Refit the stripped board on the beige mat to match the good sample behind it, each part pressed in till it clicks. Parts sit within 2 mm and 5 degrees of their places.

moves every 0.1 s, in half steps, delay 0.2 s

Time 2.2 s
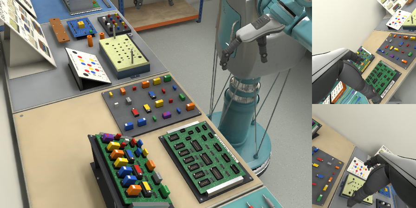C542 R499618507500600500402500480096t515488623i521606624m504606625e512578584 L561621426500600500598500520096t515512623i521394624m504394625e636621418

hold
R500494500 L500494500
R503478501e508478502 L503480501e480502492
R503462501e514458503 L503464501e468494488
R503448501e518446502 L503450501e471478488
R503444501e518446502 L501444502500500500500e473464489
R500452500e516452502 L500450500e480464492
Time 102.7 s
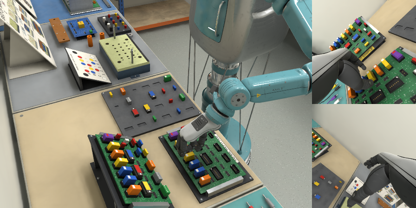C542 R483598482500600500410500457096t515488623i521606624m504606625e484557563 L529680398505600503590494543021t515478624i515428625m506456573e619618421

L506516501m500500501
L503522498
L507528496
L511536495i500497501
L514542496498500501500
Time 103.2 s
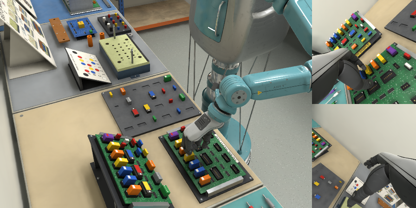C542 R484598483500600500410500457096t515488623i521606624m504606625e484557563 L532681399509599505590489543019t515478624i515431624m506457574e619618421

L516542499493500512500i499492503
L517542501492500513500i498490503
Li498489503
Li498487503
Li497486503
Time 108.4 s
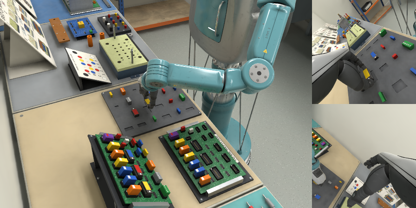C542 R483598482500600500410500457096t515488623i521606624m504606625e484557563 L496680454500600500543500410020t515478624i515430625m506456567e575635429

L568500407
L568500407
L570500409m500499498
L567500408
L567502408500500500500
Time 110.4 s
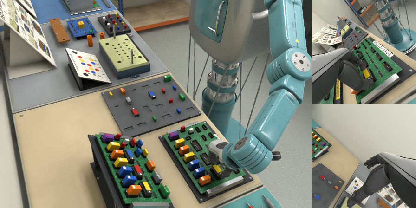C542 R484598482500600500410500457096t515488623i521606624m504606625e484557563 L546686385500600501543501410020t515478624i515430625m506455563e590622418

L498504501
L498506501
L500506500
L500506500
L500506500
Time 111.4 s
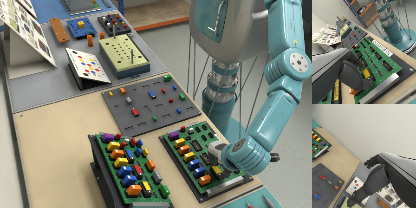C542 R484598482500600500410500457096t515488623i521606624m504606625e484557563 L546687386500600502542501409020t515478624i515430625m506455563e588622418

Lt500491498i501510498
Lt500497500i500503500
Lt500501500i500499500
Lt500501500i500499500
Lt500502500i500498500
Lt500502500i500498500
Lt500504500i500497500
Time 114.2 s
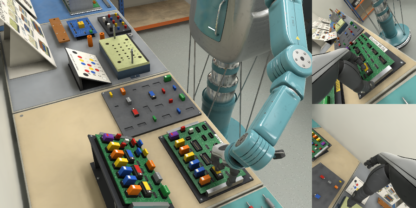C542 R484598483500600500410500457096t515488623i521606624m504606625e484557563 L549685380504599490542490410027t515484624i516427624m506457574e589620417

L487466549497500499500t500499500i500499500
L479474588501500502500t500490498i501511498m500500499
L475492607504500502500t500498500i500502500m500499500
L473500608m500500501
L473500608505498504500m500500501
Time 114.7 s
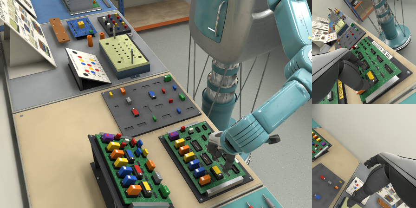C542 R484598483500600500410500457096t515488623i521606624m504606625e484557563 L546679392505599489542488410016t515476624i516432625m506457574e605618417

L473498608507498503500e525490502
L473498608507500503500
L472500607507500503500
L474502606
L474502606504500502500
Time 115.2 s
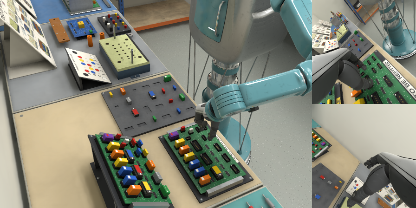C542 R484598482500600500410500457096t515488623i521606624m504606625e484557563 L539679421503600493543492410019t515477624i515430626m506457575e611617418

L472500607507500503500
L472500607507500503500
L472500607
L474500606504500502500
L474502603505500504500
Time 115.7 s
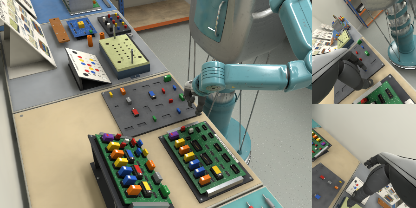C542 R484598482500600500410500457096t515488623i521606624m504606625e484557563 L532680449502600496543496410019t515477624i515430626m506457575e608625421

L477508596505500504500
L483526569
L489538538503500501500
L497530514
L501512504
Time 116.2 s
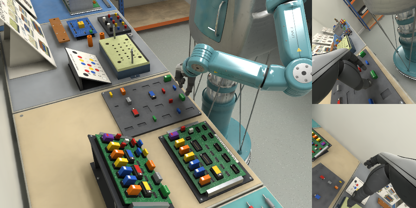C542 R483598482500600500410500457096t515488623i521606624m504606625e484557563 L526683472500600499543499410019t515477624i515430626m506457575e601636426

hold
hold
L501514497
L501526497
L500528500
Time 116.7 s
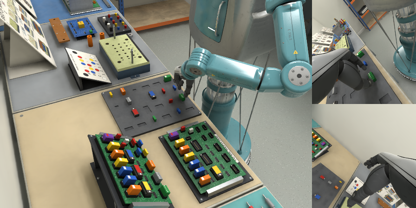C542 R484598482500600500410500457096t515488623i521606624m504606625e484557563 L526686473500600500543500410019t515477624i515430626m506457575e601637427

L500524500
L500514500
hold
hold
Lt500497500i500504500
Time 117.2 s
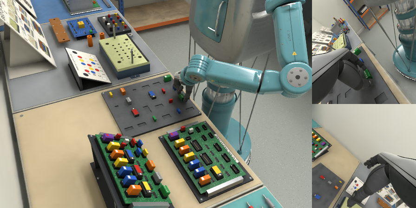C542 R484598482500600500410500457096t515488623i521606624m504606625e484557563 L526692473500600500543500410019t515477624i515430626m506457575e601638428

Lt500495500i500506500
Lt500495500
Lt500495500
Lt500496499i500506498m500500499
Lt500492498i501511497m500500497
Lt501488497i502514496
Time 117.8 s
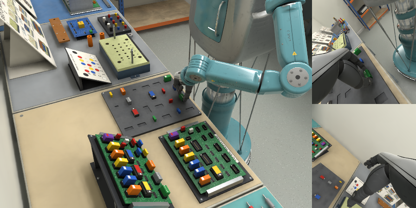C542 R484598482500600500410500457096t515488623i521606624m504606625e484557563 L526691473500600500543500410012t515472624i515434626m506457575e601638428

L500492500t501488497m500500497
L498480497t501487496i502513496m500500497
L484464479m500500497
L468452459m500500497
L467446435
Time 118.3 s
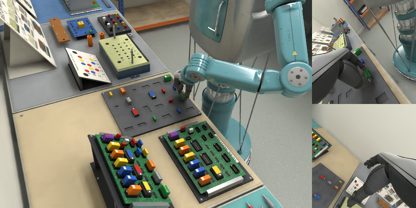C542 R484598482500600500410500457096t515488623i521606624m504606625e484557563 L526689472500600500543500410010t515472624i515437625m506456570e600637427

L480450418t501487497m500500497
L508466406
L535482403m500500497
L552494404501500502500
L557500405m500500497
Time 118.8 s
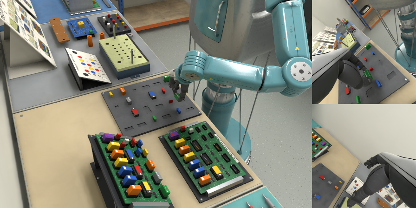C542 R483598482500600500410500457096t515488623i521606624m504606625e484557563 L522677452500600500543500410010t515472624i515437625m507456566e601628421

L558502407
L558500407
L557500405m500499499
L557500405502500499500
L557500405
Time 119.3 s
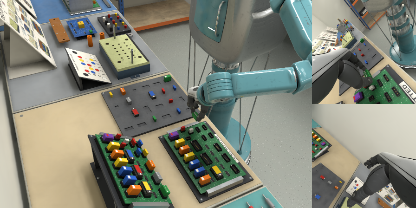C542 R484598482500600500410500457096t515488623i521606624m504606625e484557563 L537677427499600501543501410010t515472624i515437625m507456563e613616418

L558500407
L558502407
L557504408
L553510413
L546522424499498498500
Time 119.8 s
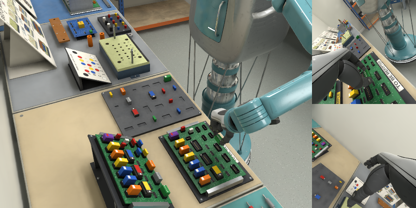C542 R484598482500600500410500457096t515488623i521606624m504606625e484557563 L552677402498600502543503410011t515472624i515437625m507455562e614613418

L529536453
L511542481499500498500
L502530496
hold
hold
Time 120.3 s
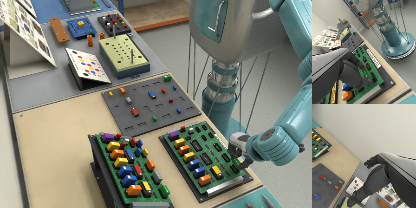C542 R484598482500600500410500457096t515488623i521606624m504606625e484557563 L561684389499600503544503410011t515472624i515437625m507455562e608619418

hold
L499502503496500498500
L498504504493500497500
L499504503494500499500
L499506503
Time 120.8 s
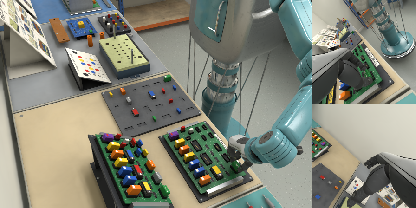C542 R483598482500600500410500457096t515488623i521606624m504606625e484557563 L561685389500600500544500410011t515472624i515437625m507455562e609618418

L500508500
L499508498
hold
L500502500
hold
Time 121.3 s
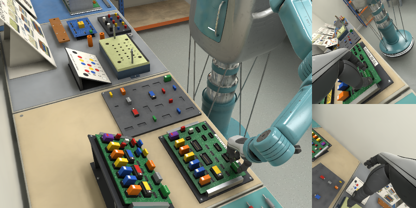C542 R484598482500600500410500457096t515488623i521606624m504606625e484557563 L560686389500600499544499410011t515472624i515437625m507455562e609619418

hold
Lt500494499i501506499
Lt500501500i500501500
Li500499500
Lt500501500i500499500
Lt500502500i500498500
Lt500503500i500497500
Lt500504500i500496500
Lt500502500m500501503
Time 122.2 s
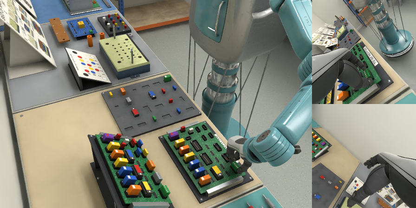C542 R484598482500600500410500457096t515488623i521606624m504606625e484557563 L560687389500600499544499410015t515474624i515434626m507455562e610619418

Lm500501507
Li500499500m500502507
L500488500496500498500m500501507e508482495
L499466498492500495500m500500505
L505462490488502493500
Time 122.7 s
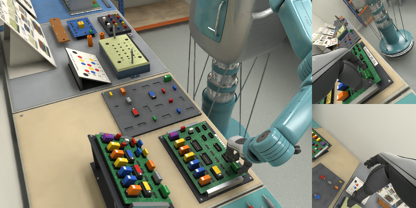C542 R484598482500600500410500457096t515488623i521606624m504606625e484557563 L560687389500600498544499410018t515477624i515430626m507457569e610618418

L514480474485502491500
L515498471488502493500m499499502
L508510483493500497500
L502518496
L502522499
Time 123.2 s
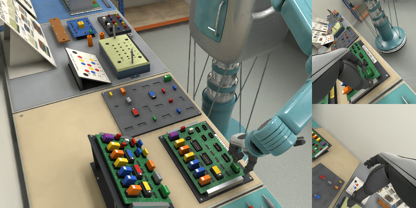C542 R484598482500600500410500457096t515488623i521606624m504606625e484557563 L563681384506599488542487410019t515477624i515430626m506457574e612613417

L502530496i500499500
L501540494
L503544493503500501500i499497501
L503544491509500503500
L503542491511500502500i498495502
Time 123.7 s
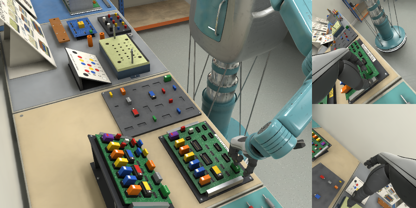C542 R484598483500600500410500457096t515488623i521606624m504606625e484557563 L562683385504599489543488410017t515477624i516433624m506456574e610616417

L505542492504500499500i498494502
Li498493503
Li498492503
L501540494
L497522499t500506500i498483503
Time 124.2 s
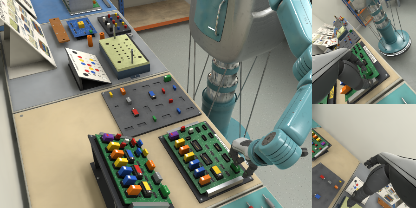C542 R484598483500600500410500457096t515488623i521606624m504606625e484557563 L562683385501600498543498410017t515477624i516433624m506456574e606618417

L490490511t500507500i498481502
L473474535i498479502
L451476568498500501500i500489500
L439486590i501504499
L434498593i501509499
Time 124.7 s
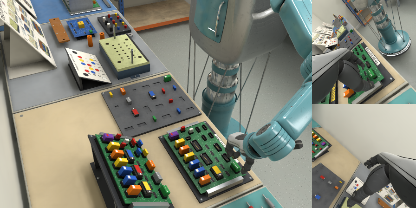C542 R483598482500600500410500457096t515488623i521606624m504606625e484557563 L557680392502600496543495410034t515483624i514413627m506456574e612615417

L433502592e498506501
L434500593503500501500
L434498593i500502500
L433500592502500503500
L433502592
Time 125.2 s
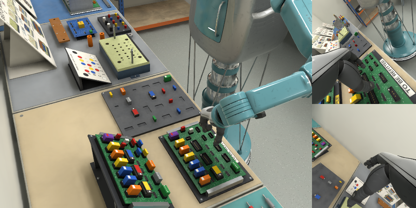C542 R484598482500600500410500457096t515488623i521606624m504606625e484557563 L540679416502600496543496410030t515484624i515422626m506456574e611618418

L433500592
L434500593503500501500
L436500592
L435500590503500501500
L435500590
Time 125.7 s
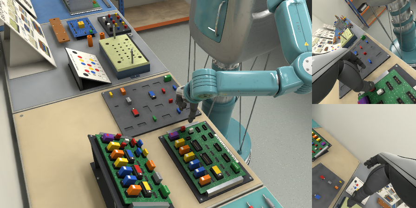C542 R484598482500600500410500457096t515488623i521606624m504606625e484557563 L523679441501600498543497410030t515484624i515423626m506456574e600629421

L433500592502500503500
L434500593
L436502592
L437504589503500501500
L449516572
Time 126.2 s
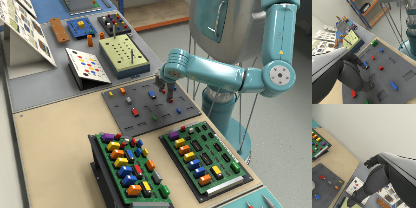C542 R484598482500600500410500457096t515488623i521606624m504606625e484557563 L506680465500600499543499410030t515484624i515423626m506456574e582639429

L467534545
L485538522
L495522508
hold
hold
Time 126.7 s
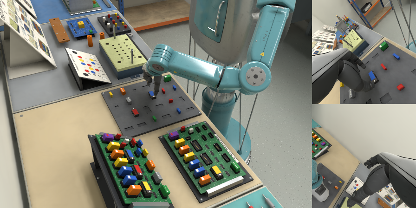C542 R484598482500600500410500457096t515488623i521606624m504606625e484557563 L498686477500600500543500410030t515484624i515423626m506456574e573643436

hold
L502514499
L502528499
L500534500
L500528500
L500518500
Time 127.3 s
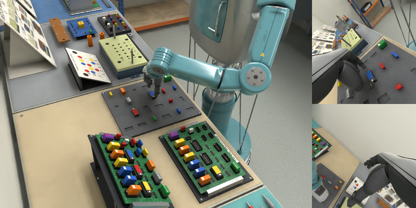C542 R484598482500600500410500457096t515488623i521606624m504606625e484557563 L498689477500600500543500410030t515484624i515423626m506456574e574645437

hold
hold
Lt500498500i500503500
Lt500495500i500506500
hold
Lt500496500i500505500
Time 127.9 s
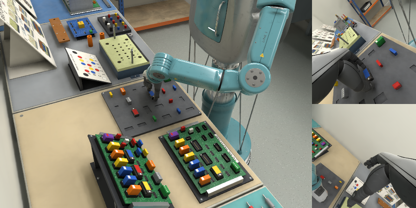C542 R484598482500600500410500457096t515488623i521606624m504606625e484557563 L498692477500600500543500410027t515482624i515424626m506456574e574645438

Lt501500500i500502500
Lt501496500i501506499m500500499
Lt501491499i501511498m500500497
Lt501487497i502515496
L500498500i501513497m500500497
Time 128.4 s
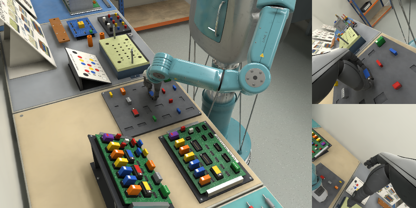C542 R484598482500600500410500457096t515488623i521606624m504606625e484557563 L498692477500600500543500410021t515478624i516429625m506456573e574645438

L500480500t500487497i501514497m500500497
L501458497i501513497m500500497
L508436483m501500497
L521428462t501487497m501500497
L535450437
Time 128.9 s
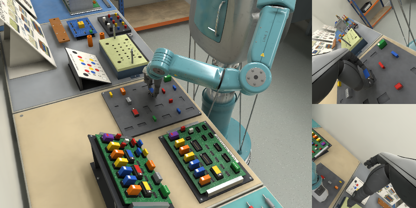C542 R483598482500600500410500457096t515488623i521606624m504606625e484557563 L499685475500600500543500410020t515478624i515430625m506456568e574643435

L548478416m500500497
L555496404
L555498402m500500497
L555500402
L554500403
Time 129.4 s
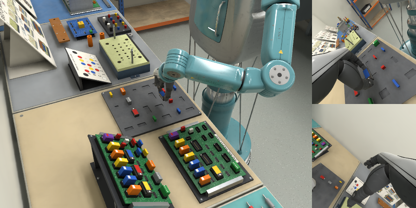C542 R484598482500600500410500457096t515488623i521606624m504606625e484557563 L511678454500600500543500410020t515478624i515430625m507456564e588635425

L554502403502500499500
L554502403m500499499
L556500403500500500500
L555502404
L551510409e517474489
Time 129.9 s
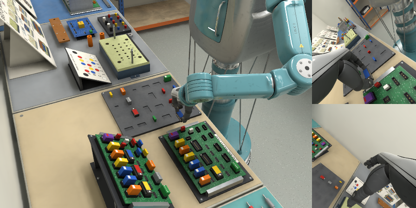C542 R483598482500600500410500457096t515488623i521606624m504606625e484557563 L525678428499600501543501410020t515478624i515430625m507455563e600626420

L544520421
L529534450
L512542478
L502530496
hold
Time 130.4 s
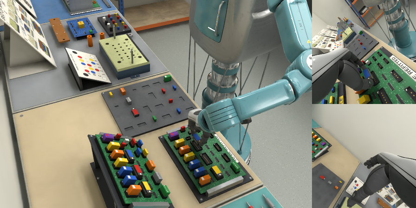C542 R484598482500600500410500457096t515488623i521606624m504606625e484557563 L534684411499600501543501410020t515478624i515430625m507455562e602624420

hold
L500500500
hold
L498502501502500499500
L499502503503500501500
L501504502
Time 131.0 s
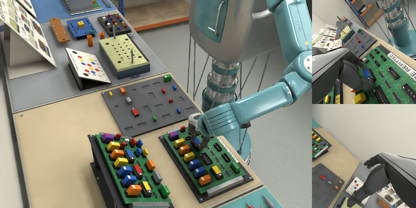C542 R484598482500600500410500457096t515488623i521606624m504606625e484557563 L534686411500600501543501410020t515478624i515430625m507455562e602625420

L500506500
L500508500
L500508500
hold
hold
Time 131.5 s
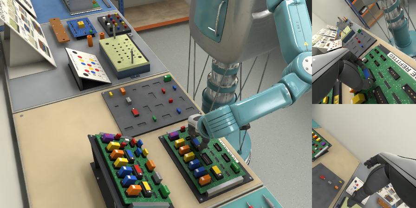C542 R484598482500600500410500457096t515488623i521606624m504606625e484557563 L534687412499600502543502410020t515478624i515430625m507455562e601626420

hold
Lt501493499i501507499
Lt500499500i500501500
Lt500501500i500499500
Lt500502500i500498500
Lt500502500i500498500
Lt500503500i500498500
Lt500503500i500497500
Li500497500m500501505
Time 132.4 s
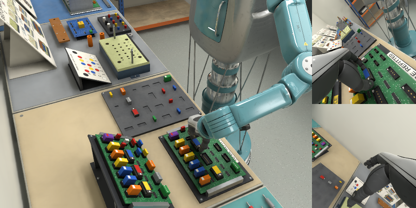C542 R484598482500600500410500457096t515488623i521606624m504606625e484557563 L534688412499600502543502410025t515481624i515427625m507455562e601626420

Li500497500m500502507
Lm500502508
L500490500496500498500m499500506
L499470498490500495500m499499505
L506466487483500492500
L516480466480500492500m500500502
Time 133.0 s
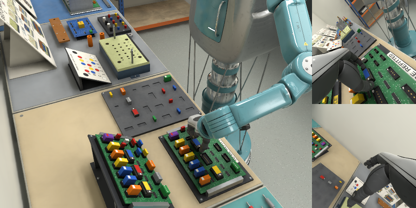C542 R484598482500600500410500457096t515488623i521606624m504606625e484557563 L534686412501600500543500410028t515483624i515423625m506457572e602625420

L518498462483500492500
L511510476
L503516493
L500522500
L501528497
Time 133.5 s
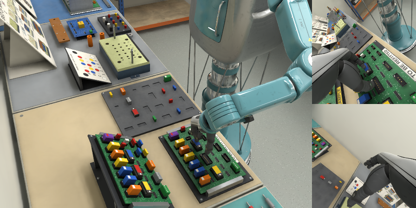C542 R484598482500600500410500457096t515488623i521606624m504606625e484557563 L537684405506599487542486410028t515483624i515423625m506457574e603622418

L501538494
L503540493
Li499496501
Li499494502
Li498493502
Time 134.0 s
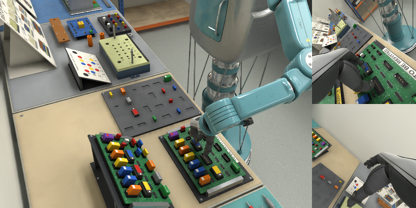C542 R484598483500600500410500457096t515488623i521606624m504606625e484557563 L536685406504599490542489410026t515483624i516427624m506457574e602623419

hold
L501518494i498491503
L496484501495500496500t500501500
L474468519497500499500i498491502
L442468547501498502500i499497500
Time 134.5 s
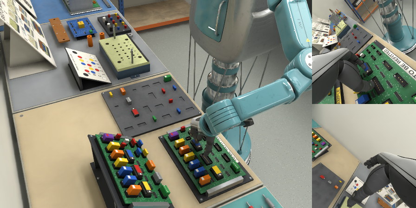C542 R484598483500600500410500457096t515488623i521606624m504606625e484557563 L537684405505599490542489410027t515483624i515425625m506457574e602623419

L425484568i501503499
L417496571504500502500i501505499
L416500569
L419500570505500504500
L420500571505500504500
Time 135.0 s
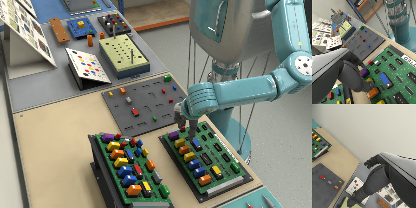C542 R483598482500600500410500457096t515488623i521606624m504606625e484557563 L520680419504600492542491410030t515484624i515422626m506457574e590628421

L419500570507500503500
L417500571e430512524
L417500571504500502500
L419502570505500504500
L422506568505500504500
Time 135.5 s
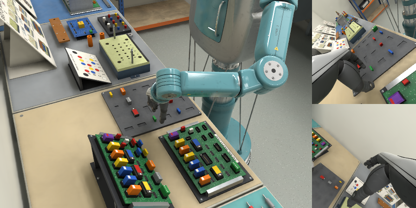C542 R483598482500600500410500457096t515488623i521606624m504606625e484557563 L499679438503600496542495410029t515484624i515422626m506457574e572633428

L438518555505500504500
L461534535
L484536515
L495520503
hold
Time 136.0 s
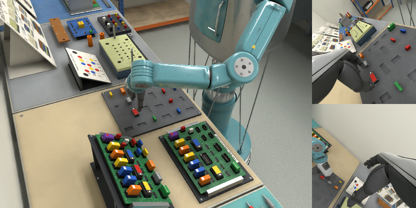C542 R483598482500600500410500457096t515488623i521606624m504606625e484557563 L483684452501600500542500409029t515484624i515422626m506457574e560635436

hold
hold
L500514500
L499530498
L500534500
L500528500
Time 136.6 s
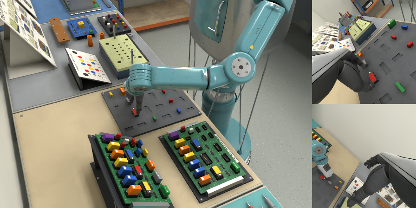C542 R484598482500600500410500457096t515488623i521606624m504606625e484557563 L483687452500600500542500409029t515484624i515422626m506457574e560636437

L500518500
hold
hold
Lt500498501i500503500
Lt500496501i500506500
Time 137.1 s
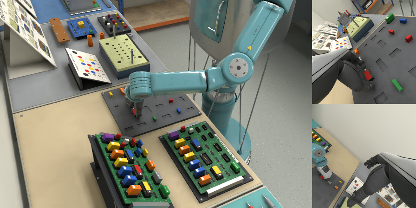C542 R484598482500600500410500457096t515488623i521606624m504606625e484557563 L483692452500600500542500409029t515484624i515423626m506457574e559637438

hold
Lt500495500i500505500
Lt501496499i501505499
Lt501491498i501509498m500500498
Lt501487497i501514497m500500497
Lt501486497m500500497
